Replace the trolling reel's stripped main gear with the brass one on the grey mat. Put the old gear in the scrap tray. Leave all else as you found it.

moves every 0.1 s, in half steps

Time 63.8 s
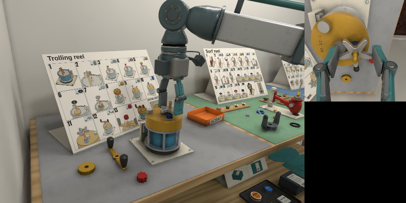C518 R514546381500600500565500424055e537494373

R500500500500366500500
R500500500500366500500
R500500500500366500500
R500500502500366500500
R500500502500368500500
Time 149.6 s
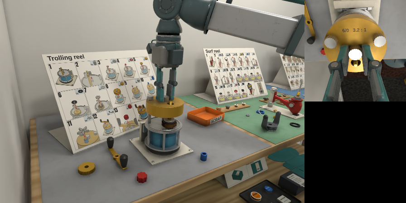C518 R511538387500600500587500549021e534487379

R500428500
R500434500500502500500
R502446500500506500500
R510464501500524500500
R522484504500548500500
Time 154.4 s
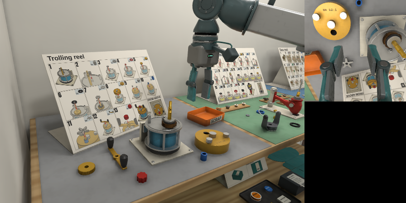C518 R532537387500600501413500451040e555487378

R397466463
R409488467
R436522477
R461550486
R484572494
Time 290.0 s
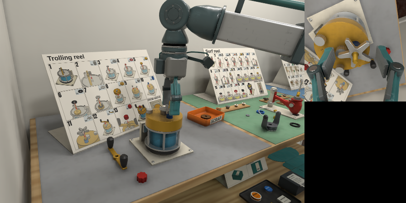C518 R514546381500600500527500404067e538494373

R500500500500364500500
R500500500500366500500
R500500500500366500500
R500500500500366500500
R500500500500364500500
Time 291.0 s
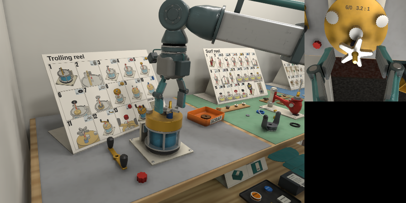C518 R514546381500600500575500566067e537494373

hold
R500500500500484500500
hold
hold
hold
R500500500500500500481
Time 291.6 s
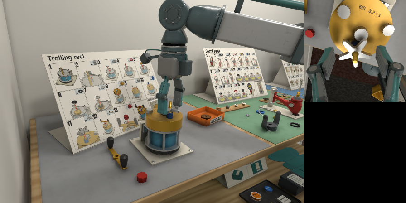C518 R514546381500600500560500580067e537494373

hold
hold
hold
hold
hold
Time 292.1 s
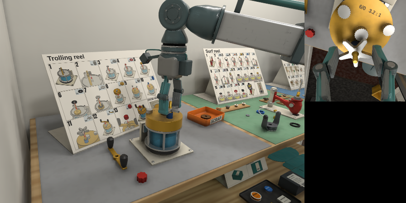C518 R514546381500600500560500580055e537494373

hold
hold
R500500500500524500500
R500500500500568500500
R500500500500606500500
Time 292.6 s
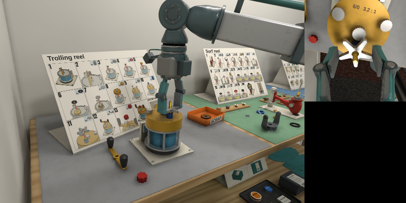C518 R514546381500600500576500564055e537494374

R500500500500626500500
R500500500502632500500
R500500500502634500500
R500500500500634500500
R500500502500634500500
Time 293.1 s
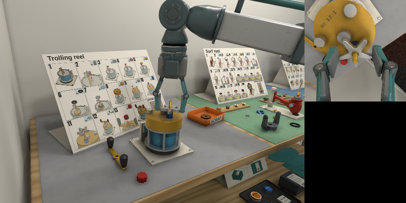C518 R514546381500600500596500472055e537494373

R500500502500634500500
R500500500500634500500
R500500500500634500500
R500500500500634500500
R500500500500634500500
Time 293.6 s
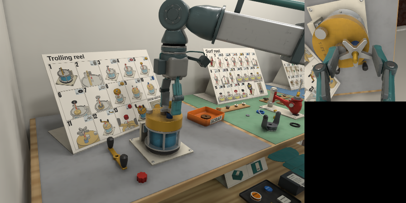C518 R514546381500600500528500404055e537494373

R500500500500634500500
R500500500500632500500
R500500500500632500500
R500500500500634500500
R500500500500634500500
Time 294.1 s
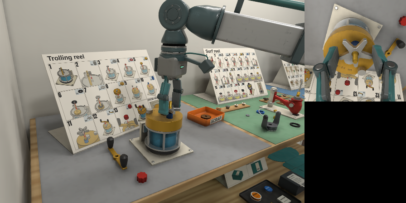C518 R514546381500600500434500425055e537494373

R500500500500634500500
R500500500500634500500
R500500500500634500500
R500500500500634500500
R500500500500634500500
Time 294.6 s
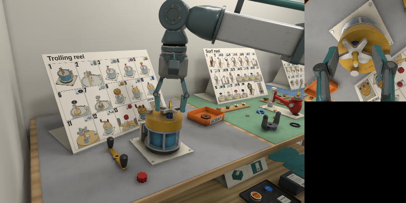C518 R514546381500600500401500515055e537494374

R500500500500634500500
R500500500500634500500
R500500500500634500500
R500500500500634500500
R500500500500634500500
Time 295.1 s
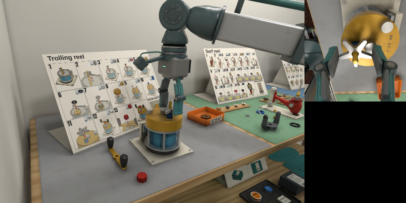C518 R514546381500600500460500592055e537494373

R500500500500612500500
R500500500500576500500
R500500500500540500512
hold
hold
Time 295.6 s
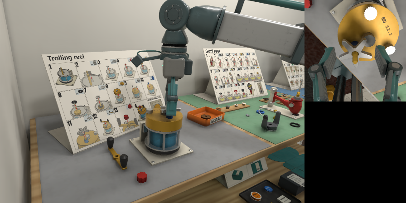C518 R514546381500600500503500600067e537494373

hold
R500500500500476500500
R500500500500432500500
R500500500500394500500
R500500500500374500500
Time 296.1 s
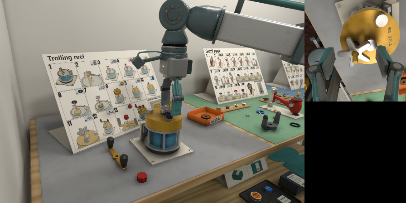C518 R514546381500600500463500593067e537494373

R500500500500368500500
R500500500500364500500
R500500500500364500500
R500500500500364500500
R500500500500366500500
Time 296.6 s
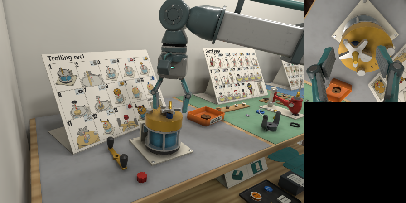C518 R514546381500600500402500518067e537494373

R500500500500366500500
R500500500500366500500
R500500500500364500500
R500500500500364500500
R500500500500364500500
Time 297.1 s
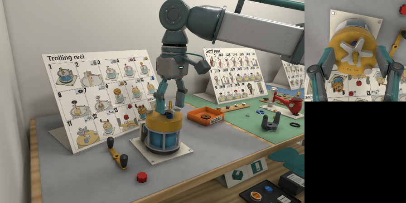C518 R514546381500600500433500426067e538494373

R500500500500366500500
R500500500500366500500
R500500500500366500500
R500500500500364500500
R500500500500364500500
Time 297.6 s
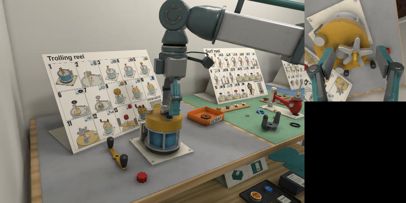C518 R514546381500600500527500404067e537494374

R500500500500364500500
R500500500502366500500
R500500500502366500500
R500500500500366500500
R500500500500364500500
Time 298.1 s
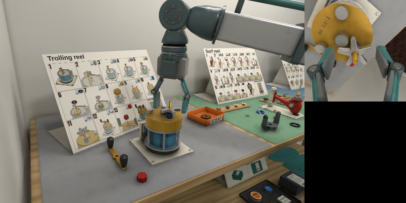C518 R514546381500600500596500472067e537494373

R500500500500364500500
R500500500500364500500
R500500500500366500500
R500500500500366500500
R500500500500390500500
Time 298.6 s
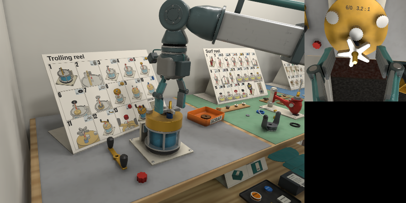C518 R514546381500600500575500566067e537494373

R500500500500432500500
hold
hold
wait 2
R500500500500500500481
hold
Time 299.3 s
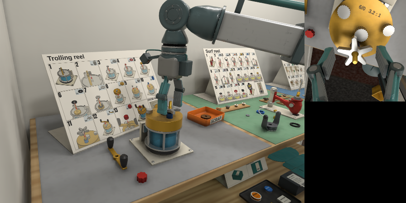C518 R514546381500600500560500580067e537494373

hold
hold
hold
hold
R500500500500508500500
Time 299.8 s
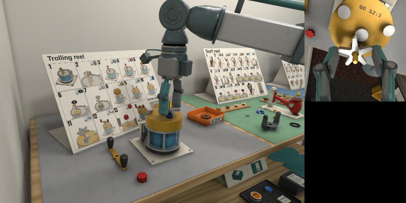C518 R514546381500600500560500580055e537494373

R500500500500544500500
R500500500500588500500
R500500500500618500500
R500500500500630500500
R500500500500632500500
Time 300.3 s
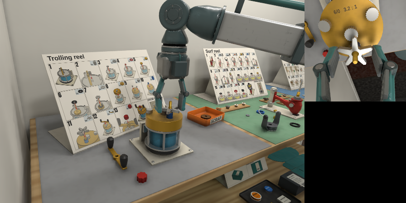C518 R514546381500600500598500522055e538494373

R500500500500634500500
R500500500500634500500
R500500500500634500500
R500500500500634500500
R500500500500634500500
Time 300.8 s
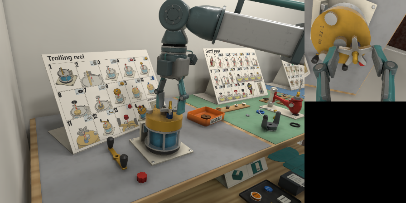C518 R514546381500600500571500429055e537494373

R500500500500634500500
R500500500500634500500
R500500500500634500500
R500500500500634500500
R500500500500634500500
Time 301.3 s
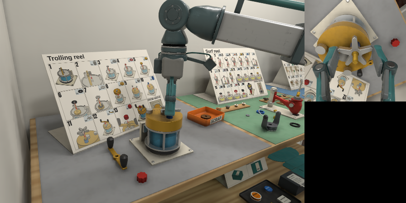C518 R514546381500600500479500402055e537494373

R500500500500634500500
R500500500500634500500
R500500500500634500500
R500500500500634500500
R500500500500634500500
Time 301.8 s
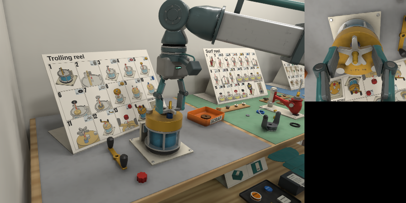C518 R514546381500600500406500466055e537494373

R500500500500634500500
R500500500500634500500
R500500500500634500500
R500500500500634500500
R500500500500634500500
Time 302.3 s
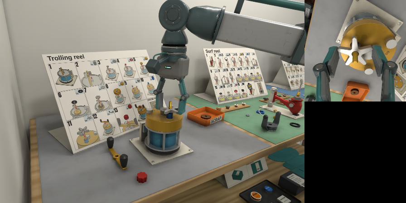C518 R514546381500600500421500561055e537494374

R500500500500634500500
R500500500500634500500
R500500500500628500500
R500500500500594500500
R500500500500556500512
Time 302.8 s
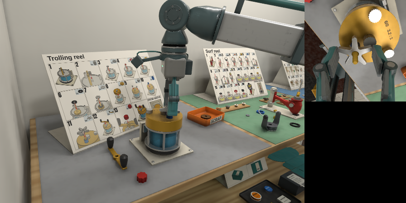C518 R514546381500600500496500600055e537494373

R500500500500526500500
hold
hold
hold
hold
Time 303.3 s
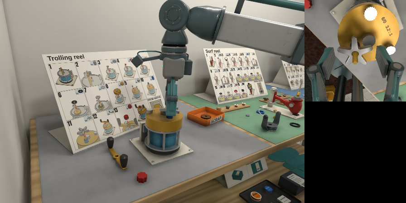C518 R514546381500600500504500600067e537494373

R500500500500492500500
R500500500500454500500
R500500500500412500500
R500500500500380500500
R500500500500368500500
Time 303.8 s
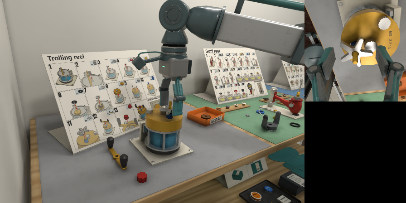C518 R514546381500600500454500589067e537494373

R500500500500366500500
R500500500500366500500
R500500500500364500500
R500500500500364500500
R500500500500364500500
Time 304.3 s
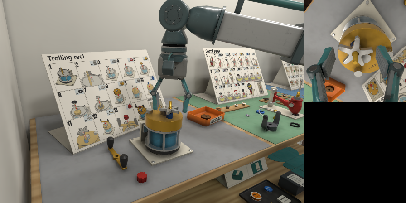C518 R514546381500600500400500507067e537494373

R500500500500364500500
R500500500500364500500
R500500500500366500500
R500500500500366500500
R500500500500364500500
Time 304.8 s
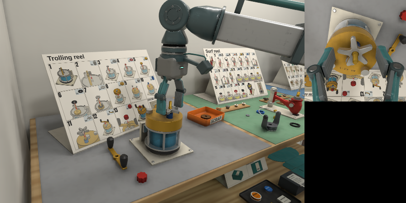C518 R514546381500600500441500419067e537494373

R500500500500364500500
R500500500500364500500
R500500500500366500500
R500500500500366500500
R500500500500364500500
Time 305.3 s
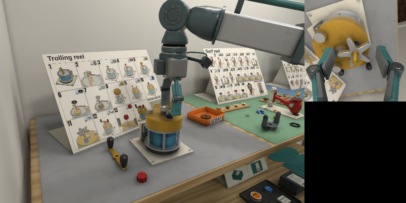C518 R514546381500600500538500407067e537494373

R500500500500364500500
R500500500500364500500
R500500500500364500500
R500500500500364500500
R500500500500366500500
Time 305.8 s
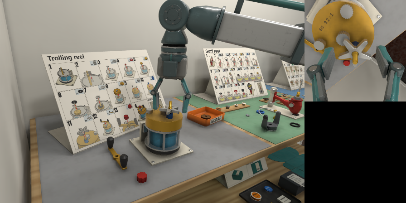C518 R514546381500600500599500484067e537494374

R500500500500366502500
R500500500500366502500
R500500500500364500500
R500500500500372500500
R500500500500410500500
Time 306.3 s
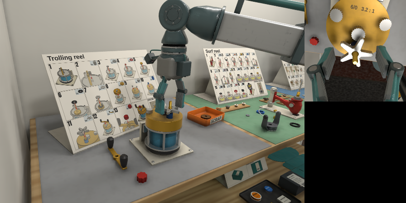C518 R514546381500600500574500567067e537494374

R500500500500452500500
hold
hold
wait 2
R500500500500500500481
hold
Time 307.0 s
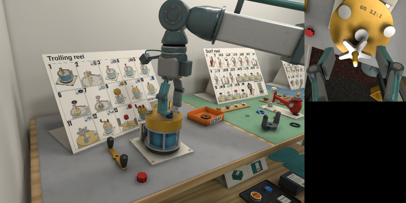C518 R514546381500600500558500581067e537494374

hold
hold
hold
hold
hold
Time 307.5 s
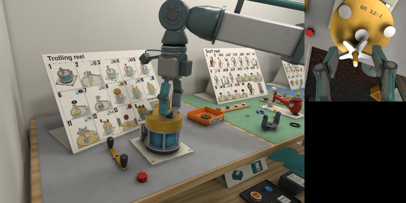C518 R514546381500600500558500581055e537494374

R500502500500502500491
R500502500500526500500
R500502500500568500500
R500502500500604500500
R500502500500626500500
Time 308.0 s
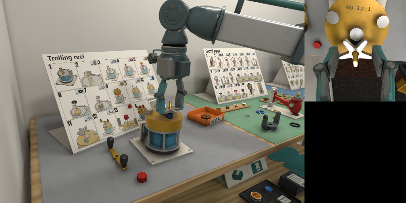C518 R514546381500600500586500551055e537494374

R500502500500632500500
R500502500500634500500
R500502500500634500500
R500502500500634500500
R500502500500634500500
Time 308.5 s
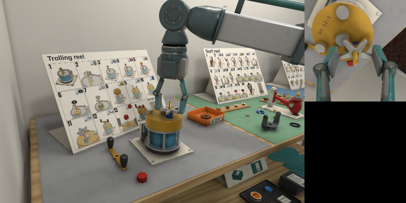C518 R514546381500600500589500455055e538494373

R500502500500634500500
R500502500500634498500
R500502500500636500500
R500502500500636500500
R500502500500634500500
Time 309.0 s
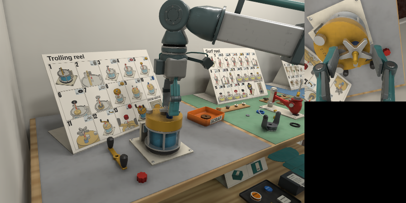C518 R514546381500600500509500400055e537494373

R500502500500634500500
R500502500500634500500
R500502500500634500500
R500502500500634500500
R500502500500634500500
